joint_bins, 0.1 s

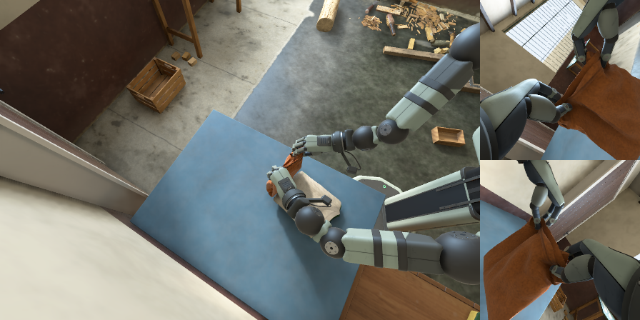R joints 121 -13 32 90 38 33 13, 633 2 1047, 46 2 -89, 89 4 46, 3, tips 14 37 103, 17 54 106, 3 52 106, -10 46 103. L joints 99 15 23 43 -39 -26 -47, 703 87 1056, 24 -38 -89, -49 75 -45, 0, tips 19 -36 103, 18 -49 107, 7 -45 105, -10 -39 103. Torso joints 824. Base. Camera 760 321 1748, 9 -37 -93, -99 -13 -5

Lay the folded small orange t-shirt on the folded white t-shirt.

125 129 131 128 132 134 128 0 128 128 128 128 128 128 128 128 128 128 128 128 127 130 128 131 126 131 126 0 128 128 128 128 128 128 128 128 128 128 128 128 128 128 128 128
